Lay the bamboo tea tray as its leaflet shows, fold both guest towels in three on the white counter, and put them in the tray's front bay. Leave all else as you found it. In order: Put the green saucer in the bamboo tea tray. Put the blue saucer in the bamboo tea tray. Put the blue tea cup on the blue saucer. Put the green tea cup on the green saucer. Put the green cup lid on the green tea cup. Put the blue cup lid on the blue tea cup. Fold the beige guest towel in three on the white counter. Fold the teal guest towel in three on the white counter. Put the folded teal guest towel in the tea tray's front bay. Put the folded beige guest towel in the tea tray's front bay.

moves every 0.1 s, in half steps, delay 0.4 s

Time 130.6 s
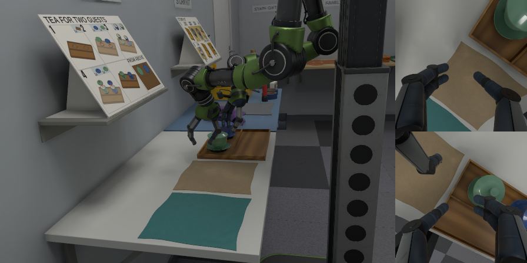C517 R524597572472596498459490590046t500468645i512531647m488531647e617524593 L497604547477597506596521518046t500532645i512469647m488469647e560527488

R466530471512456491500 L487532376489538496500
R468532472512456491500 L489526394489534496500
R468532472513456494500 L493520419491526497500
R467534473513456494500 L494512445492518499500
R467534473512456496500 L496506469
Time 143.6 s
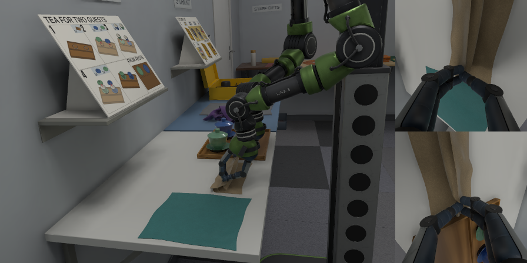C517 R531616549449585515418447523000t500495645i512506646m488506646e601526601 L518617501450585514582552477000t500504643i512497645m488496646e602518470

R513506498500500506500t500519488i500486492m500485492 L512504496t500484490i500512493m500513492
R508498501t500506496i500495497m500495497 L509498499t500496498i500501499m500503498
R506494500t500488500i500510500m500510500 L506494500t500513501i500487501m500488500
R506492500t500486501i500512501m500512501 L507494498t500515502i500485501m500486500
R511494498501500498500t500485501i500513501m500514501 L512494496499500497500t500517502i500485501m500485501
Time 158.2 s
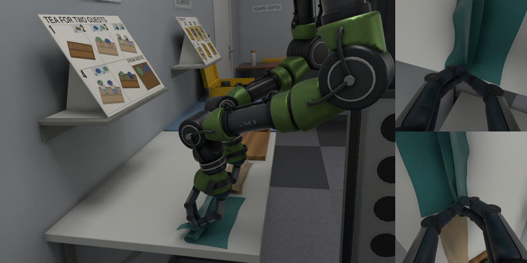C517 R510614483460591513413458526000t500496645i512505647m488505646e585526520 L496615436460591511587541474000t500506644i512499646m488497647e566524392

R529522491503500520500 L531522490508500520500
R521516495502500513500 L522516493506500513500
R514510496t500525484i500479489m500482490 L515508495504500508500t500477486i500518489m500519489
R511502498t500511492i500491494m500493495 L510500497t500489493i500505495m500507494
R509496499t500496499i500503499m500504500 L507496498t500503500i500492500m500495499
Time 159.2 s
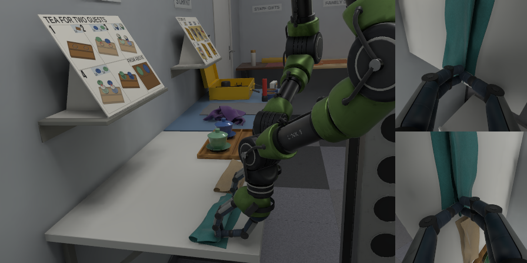C517 R523620479436575520429433522000t500492644i512508646m488508646e586523535 L509620432436575519571567479000t500508644i512493646m488492646e569516368

R536476487495500479500t500502500i500499500m500499500 L536476489494500481500t500499500i500501500m500501500
R529460491490502473500 L528460493492498474500
R511454498489510471500t500493500i500508500m500508500 L512452496492490469500t500508500i500492500m500492500
R495456502488522473500 L495456502494478470500t500508500i500492500m500492500
R481468506491534478500 L483468507496468475500
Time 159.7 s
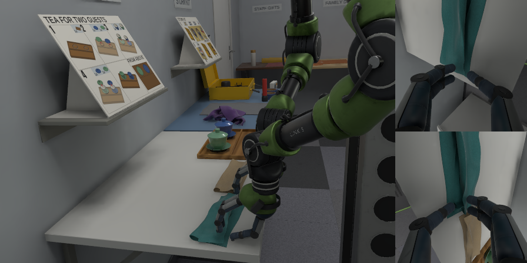C517 R528619478440577519426437522022t500480645i512518646m488519646e586523537 L513619431439578517574563478021t500519645i512482646m488481646e568515364

R475478506491540482500 L474478508497460480500
R472488507495544485500 L473488505497456484500
R472494507494546487500 L471492505498454487500
R472496507495546490500 L475498506500454487500
R474498508494546492500 L475498506501454490500
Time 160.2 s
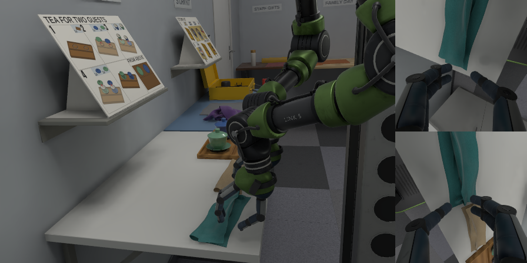C517 R529611478458589519420454537035t500474645i512525646m488526646e591522535 L514611430454589507587546486035t500526645i512475647m488475647e575515370

R476500507492546493500 L476500507501454490500
R477502505492546493500 L478502507502454488500
R480502503490546492500 L480502508504454489500
R480502503490546492500 L482502509505454487500
R480504502487546493500 L484504509507454487500
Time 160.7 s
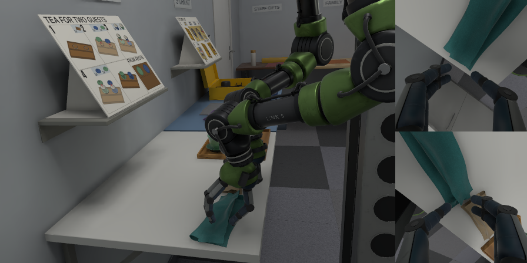C517 R523610480473593526433462564036t500473645i512526646m488526646e590524528 L509610431463593493591538516036t500527645i512474647m488474647e574519380

R483504500487546495500 L486504510507456487500
R485506501487546495500 L486504510508456488500
R485504501487544495500 L488504511508456488500
R485506499486544497500 L488506511510456489500
R485506499484544497500 L488506511510456489500
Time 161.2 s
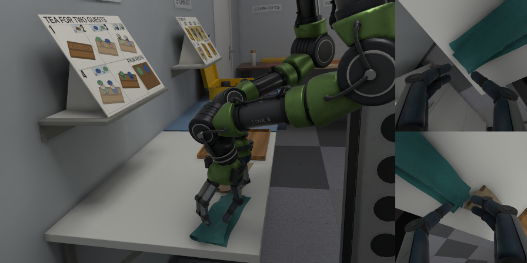C517 R519611480487596526456471585036t500473645i512526646m488526646e589525523 L505611432475596486584529547036t500527645i512474647m488474647e572521387

R487506500484546498500 L490506509512456489500
R488506498484546498500 L490506509512456489500
R490506499485544501500 L490506509513456492500
R488506498485544501500 L492506510515456493500
R490506499486540504500 L495506509513460494500
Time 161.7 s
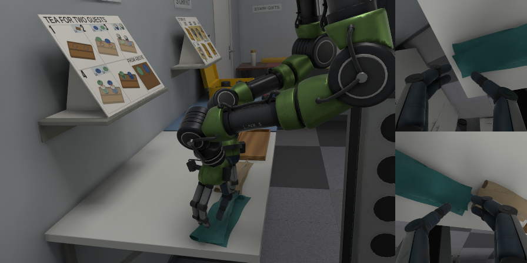C517 R516612480498598518486482597036t500473645i512526646m488526646e589525521 L503612435488598486566518573036t500527645i512474647m488474647e569523393

R492506497486534504500 L497506508512466496500
R496504499490526503500 L497504508510474497500
R496502499493520502500 L498504506507478498500
R498502499495514502500 L499502504505484498500
hold
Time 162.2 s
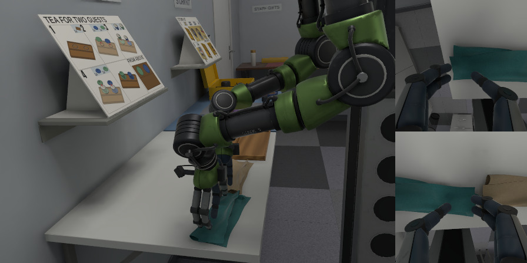C517 R514613479502600507517493598036t500473645i512526646m488526646e591525519 L501613437498600494541507591036t500527645i512474647m488474647e569523396

R501500498497504501500
hold
hold
hold
R503508497500504500500 L499506502502504501500
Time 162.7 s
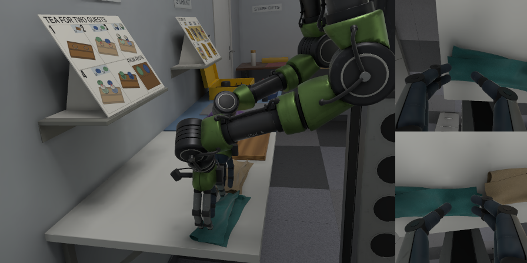C517 R513614479501600502529498596036t500473645i512526646m488526646e593524520 L501614438500600498529502596036t500527645i512474647m488474647e570523397

R506516496500508500500 L498514506502508501500
R509528493500512500500 L495526509501512503500
R509536493502514501500 L494536511499514502500
R509538493502512501500 L495540509499512502500
R506536494499510502500 L496536505500510500500
R503528497 L499528502
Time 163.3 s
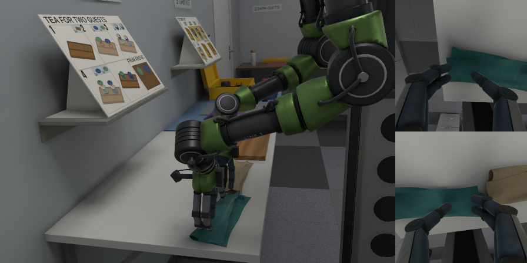C517 R513616478501600501532498595036t500473645i512526646m488526646e593524520 L500615438500600499532501595036t500527645i512474647m488474647e569524397

R503520499 L501518503
L502510501
hold
hold
Rt500499501
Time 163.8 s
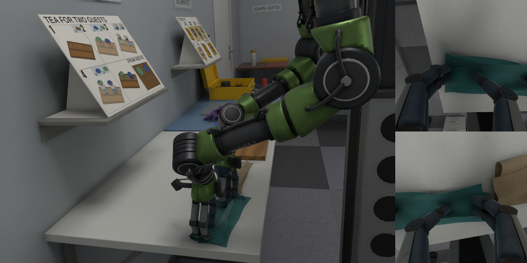C517 R515623477501600502539498592036t500473645i512526646m488526646e591525520 L499623440499600499539502592036t500527645i512474647m488474647e564525398

Lt500501501
Rt500498501m500499501
hold
Ri500500501
hold
Lt500502501
Rt500497500
hold
R501504498t500504500i500494500m500494500 L502504501t500495500i500505500m500504500
R501504496 L503504503
R500504494 L504504506t500495500m500504500
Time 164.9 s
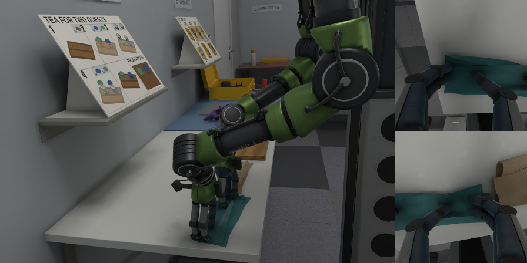C517 R515623477500600501539499592036t500473645i512526647m488526647e591525520 L499623440499600499539501592035t500526646i512474646m488474646e563525399

R499504491t500505500i500494500m500494500 L504504506t500495500i500505500m500504500
R499504491t500505500i500495500m500495500 L504504506t500495500i500504500m500504500
R498504493t500505500i500495500m500495500 L504504506t500495500i500504500m500504500
R498504493t500505500i500495500m500495500 L504504506t500495500i500504500m500504500
R498504493t500505500i500495500m500495500 L504506506t500495500i500504500m500504500
R498504493t500505500i500495500m500495500 L504504506t500495500i500504500
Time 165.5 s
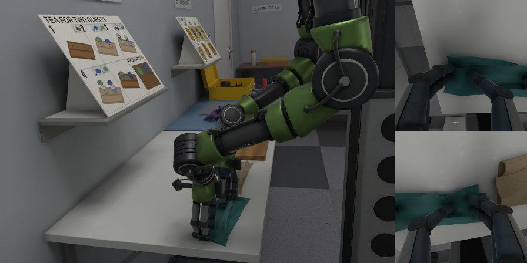C517 R514623476500600501539499592024t500478645i512519647m488520647e591525520 L500623441499600499539501592025t500521645i512479646m488478646e563525398

R498506493t500505500i500495500m500495500 L506504506t500495500i500504500m500504500
R498506493t500505500i500495500m500495500 L506506506t500495500i500504500
R498504493t500505500i500495500m500495500 L506506506t500495500i500504500m500504500
R498504493t500506500i500495500m500495500 L504504506t500495500i500504500
R499506491t500501500i500497500m500494500 L504504506t500495500i500505500m500504500
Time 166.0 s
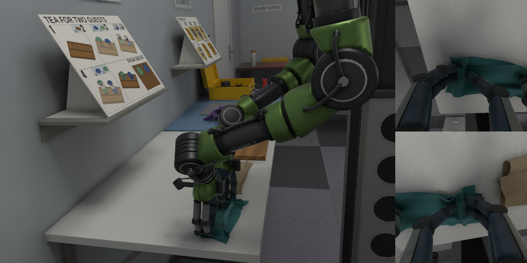C517 R514623474500600501539499592011t500485646i512512647m488513647e589525520 L500623443499600499539501592013t500514645i512485646m488483646e563525398

R498506493t500503499m500498499 L504506506t500495500
R499506496t500514493i500488495m500489495 Lt500495500i500505500m500504500
R501504498t500524487i500480491m500482491 Lt500499500i500501500m500505500
Rt500530482i500475487m500476488 L502504501
Rt500526484 Lm500506500
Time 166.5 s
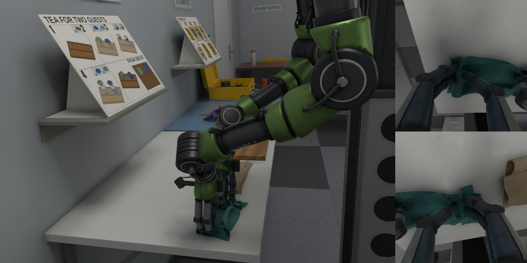C517 R513623473500600501539499592007t500487647i512511648m488511648e588525520 L501623444499600499539502592005t500509646i512487647m488486646e563525397

Rt500525485 Lt500500499m500506499
Lt500497499i500503499m500502499
Lt500487494i500511496m500509496
Lt500477487i500519492m500517492
Lt500471481i500524488m500523488
Lt500473482m500522489
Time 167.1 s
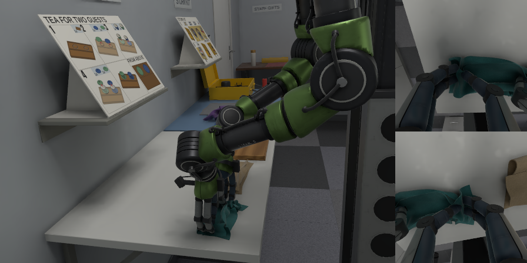C517 R513623473500600501539499592000t500492643i512509647m488510646e588525520 L501623444499600498539502592004t500509646i512487647m488489647e563525397

R500496500 L503498499
R500488500 L503490499
R501472498 L504472499t500474483i500521489
R503454499 L504454499
R505440498 L506440500
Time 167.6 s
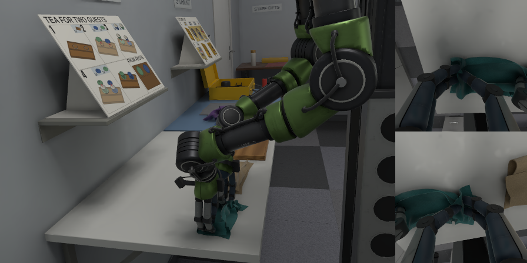C517 R513623473500600501539499592000t500492643i512509647m488509646e588525520 L501623444499600499539502592000t500506644i512490646m488490646e563525397

R508436496 L506436500
R506446494 L509446499
R506460496 L506460500
R503478497 L504478499
hold
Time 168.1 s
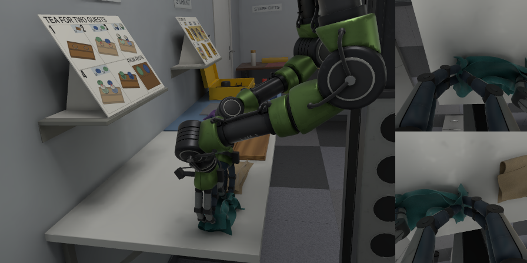C517 R513615472500600501539499592000t500492643i512509647m488509646e591525522 L502615444499600499539501592000t500505644i512491646m488491646e566524396

R500496500 L500496500
hold
hold
hold
hold
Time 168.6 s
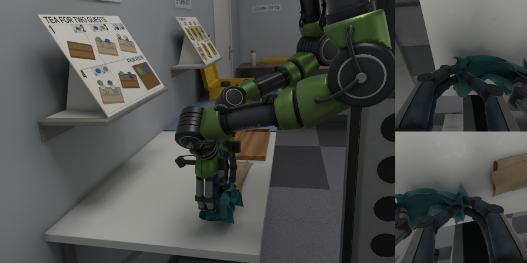C517 R514609472500600501539499592000t500492643i512509647m488509646e593524523 L502609444499600499539501592000t500505644i512491646m488491646e569523394

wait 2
R501492504 L501492504
R500484513500498500500 L502484513500498500500
R499472534500496500500 L503472533500496500500
R497464556500494500500 L503462556500494500500
R495462587500490500500 L502460584502490501500
R491466609500488500500 L502464607502488501500
R490474624500486500500 L504474620503486499500
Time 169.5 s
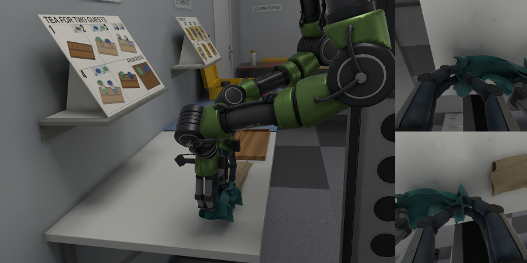C517 R514607472500600501539499592000t500492643i512509647m488509646e594524523 L502608445499600499539501592000t500505644i512491646m488491646e569523394

R489484626500486500500 L503482622503486499500
R492490614500488500500 L504490610503486499500
R492496595500490500500 L504496591503490499500
R497500569500492500500 L504498565503492499500
R499500546 L504498544
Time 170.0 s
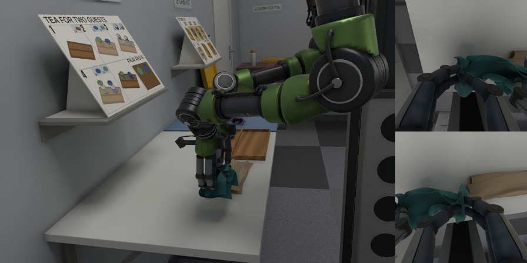C517 R512600493500600500531500595000t500492643i512509647m488509646e601523513 L503600465499600499531502595000t500505644i512491646m488491646e558525393

R500500525
R500498511503498499500
L501500503
hold
hold
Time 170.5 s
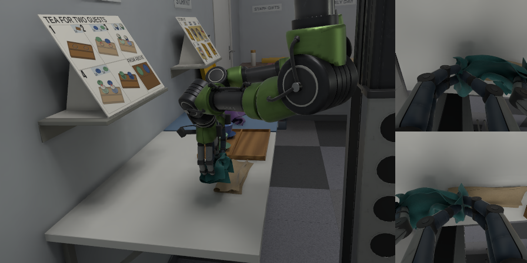C517 R511599509500600499526501597000t500492643i512509647m488509646e597524506 L503599480500600499525501597000t500505644i512491646m488491646e551527397

hold
B500497500
B498491500
R502500501 B496482500
B494473500
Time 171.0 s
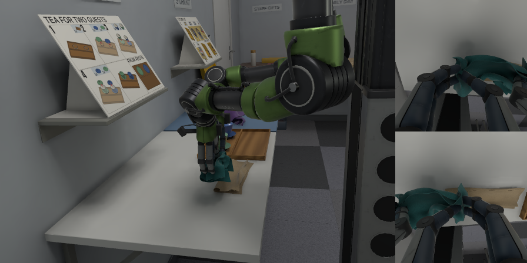C517 R511599510500600500525500597000t500492643i512509647m488509646e596524506 L503599482500600500525500597000t500505644i512491646m488491646e551527398

B492463500
B491455499
B489449499
B488445500
B488441500
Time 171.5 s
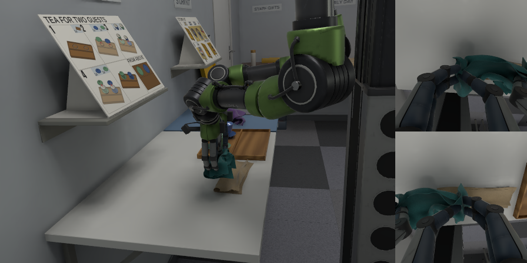C517 R514599518501600501525499597000t500493643i512509647m488509646e599524513 L507600489500600500525500597000t500505644i512491646m488491646e554527405

B487438499
B486437499
B487437500
B488439500
B488442499
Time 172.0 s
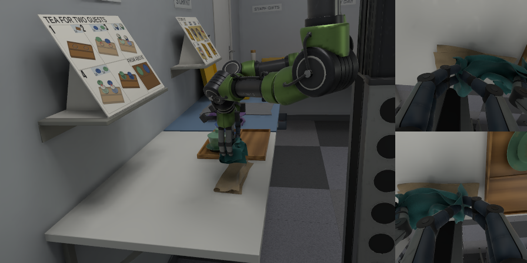C517 R530599550500600500525499597000t500493643i512509647m488509646e615524545 L522600521500600500525500597000t500505644i512491646m488491646e570527437

B489447499
B490454500
B492461500
B493469500
B495478500
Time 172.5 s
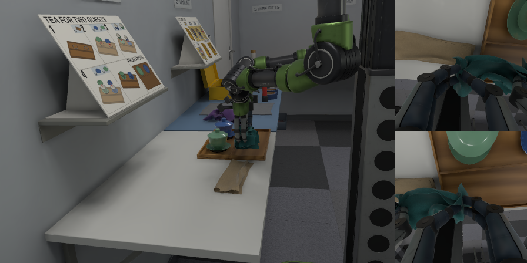C517 R543600578500600500525500597000t500492643i512509647m488509646e627524570 L536600549500600500525500597000t500505644i512491646m488491646e582527462

B497488500
hold
hold
B500500500
hold
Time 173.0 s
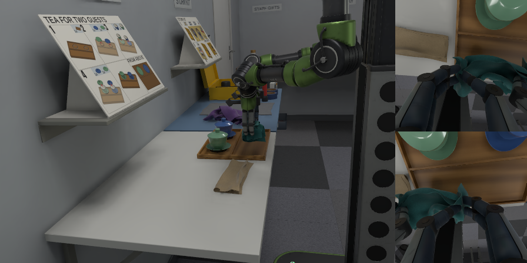C517 R551599594500600500525500597000t500492643i512509647m488509646e636524588 L544599565500600500525500597000t500505644i512491646m488491646e591527480

hold
hold
hold
hold
R501498498 L501500498
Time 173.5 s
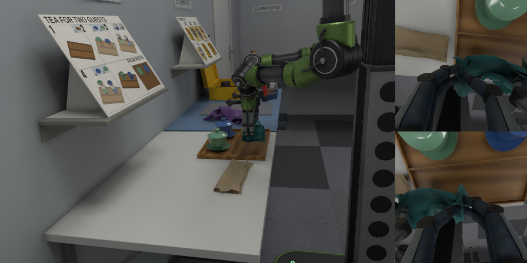C517 R551599593500600500525499597000t500493643i512509647m488509646e637524589 L544600565500600500525500597000t500505644i512491646m488491646e591527481

R502498505t500520489i500481490m500481491 L502500505t500478487i500517492m500517492
R506500519t500517492i500483492m500484493 L506500519t500482490i500514494m500514494
R511502540t500515493i500485493m500486494 L511500540t500484492i500512495m500512495
R514504562t500513494i500487494m500487494 L515502560t500486493i500511496m500511496
R517512584t500512495i500488495m500488495 L517510583t500487494i500510496m500510496
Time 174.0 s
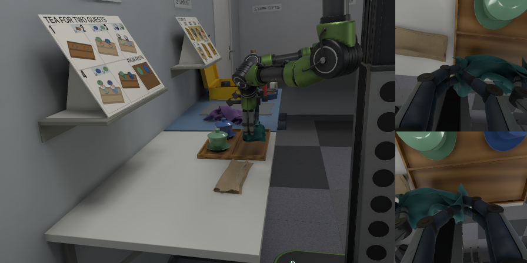C517 R551599594500600500525500597000t500492643i512509647m488509646e637524589 L544600565500600500525500597000t500505644i512491646m488491646e591527481

R518524600500498500500t500511495i500489495m500489495 L519522596503498499500t500488494i500509496m500509496
R510546591t500510496m500489496 L512546587i500508497m500509497
R502566571498500499500m500490496 L502566566t500489495m500508497
R495578545i500490495 L493578538
R491578525i500490496 L488578517
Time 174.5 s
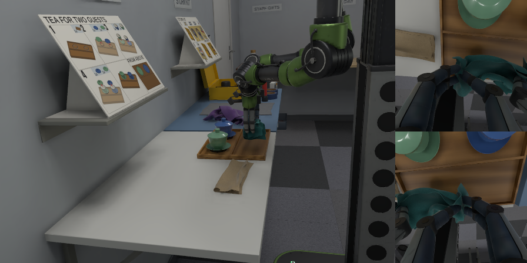C517 R554601605500600500525500597000t500492644i512509647m488510647e634524586 L546601576500600500525500597000t500506645i512491646m488491646e587527486

R490568509t500509497m500490496 L489568502i500507497m500508497
R493554502 L492554499t500490495
R496538499 L497538497502500501500
R498524499499500502500m500491496 L498524499m500507497
R500514500t500505498i500493497m500494497 L499514497t500495497i500504498m500504498
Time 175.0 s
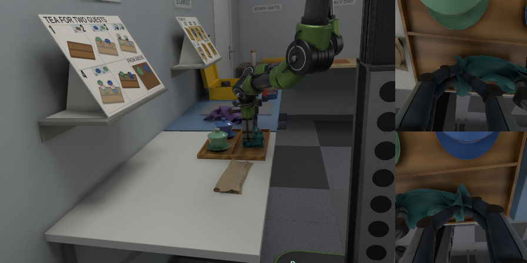C517 R553616618500600498525501597001t500492644i512509647m488510647e622526589 L545616588501600500525499597000t500506645i512491646m488490646e579526501

Rt500497500i500500498m500500498 Lt500503500i500498500m500499500
Rt500492501i500504499m500504499 Lt500509501i500495501m500495501
Rt500491502i500505499m500505500 Lt500510501i500494501m500494501
Rt500490503 L501504498t500510500i500493501m500493501
Rt500490503i500503499 Lt500508501i500493502m500493502
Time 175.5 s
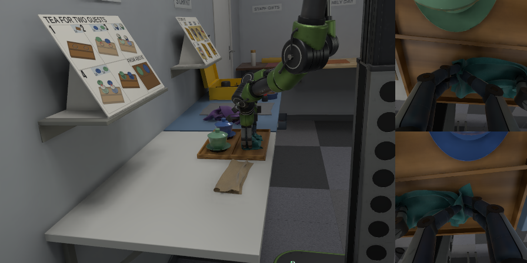C517 R552621618500600498525502597001t500493644i512510648m488511647e619527591 L545621588500600501525499597000t500506645i512491646m488490646e577526503

Rt500490503i500501500 Lm500493502
Rt500485503i500504500m500504500 Lt500509501i500489502m500488502
R504504501t500475503i500512501m500513500 L501504490t500517500i500479501m500479501
R504506506t500473502m500512500 L499504485t500518499i500477500m500477500
R506506508t500475501i500509500 L498504482t500515499i500478500m500479500
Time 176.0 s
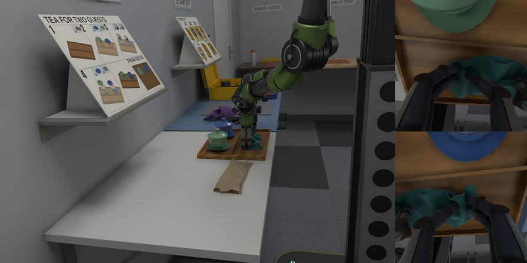C517 R552621618499600498525502597011t500488643i512516646m488515647e619527591 L544621588500600501525499597013t500517645i512487645m488487646e577526503

R507506511t500482501 L498504480t500508499i500484500m500485500
R507506511 L498504480t500497500i500500501m500501501
R506506513t500501500i500496499m500497499 L499504478t500489499i500510500m500510500
R506504513t500512499i500493499m500493499 L497504478t500484498i500515499m500515499
R506504513t500518498i500490498m500490498 L498504480
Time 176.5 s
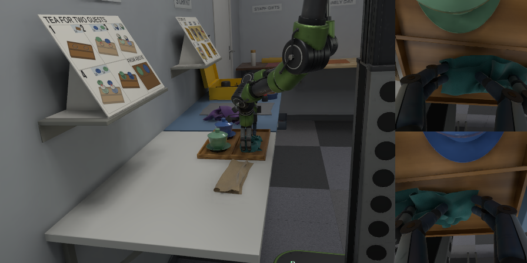C517 R552621620499600498525503597046t500464645i512527647m488527647e618527591 L544621586500600501525499597052t500536645i512467646m488467646e577526502

R507504515t500501500i500500501m500500501 L498504482i500508499m500508499
R507504515t500503500i500496500m500496500 L499502485t500497500i500505500m500505500
R506504513t500502501i500508501m500508501 L500502487t500508503i500492503m500492503
Rt500506501 Lt500510503i500489503m500489503
Rt500508501 Lt500510503i500487503m500487503
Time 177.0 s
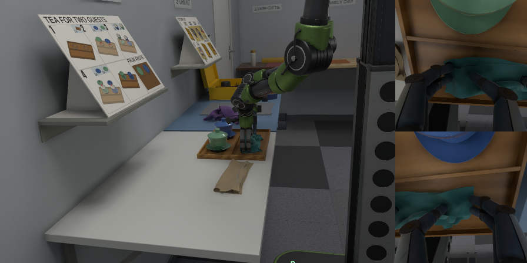C517 R553621622499600497525503597035t500469644i512521645m488521645e617527592 L543622582500600501525499597027t500522643i512478645m488478645e578526500

Rt500507501m500503500 L502504494t500504501i500488502m500488502
Rt500507501i500501500 Lt500499500m500490502
Lt500498499i500492502m500491502
hold
Rt500506499
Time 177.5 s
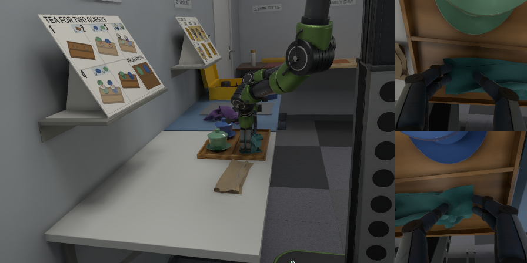C517 R554621624499600497525503597042t500469646i512528646m488528647e617527592 L543621581500600501525499597039t500531646i512474646m488474646e579526499

Rt500507499
hold
R503502499t500504499i500502500m500502500 L502502494t500502500i500492501m500491501
R503494499 L501492492
R498480487 L496480482
R492464468t500502499 L489462464
R485454440503500499500t500503499i500499500m500499500 L481454440t500497500i500504499m500504499
R476456411504502499500t500505499i500496500m500496500 L474456412500502500500i500506499m500506499
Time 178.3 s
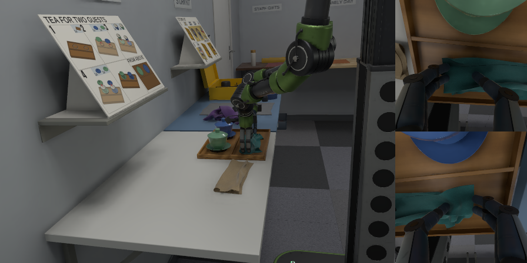C517 R554621624499600497525503597041t500470646i512528646m488528646e617527592 L543621581500600501525499597042t500529645i512471647m488470647e579526499

R471466390t500500501i500499500m500499500 L467466391i500506499
R464476379502502501500t500503499i500497499m500496499 L462478380497504501500i500506499m500506499
R461486376500504500500t500497501i500498500m500498500 L459486377t500499500i500505500m500505500
R462494374500504500500t500497500 L459494377497504501500m500505500
R462498374 L459498375t500497500i500502500m500501500
